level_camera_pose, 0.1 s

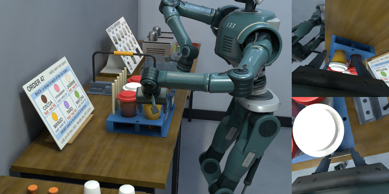R 139 679 1742, -32 94 7, 19 -1 98, 60. L 35 623 1400, 7 82 57, -99 1 10, 83. Base. Camera 769, 1 38 93, 100 -1 0
R535670685468594507519499598060 L509656600507582557401501510083 B500500500

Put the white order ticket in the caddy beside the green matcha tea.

R535670685468594507519499598058
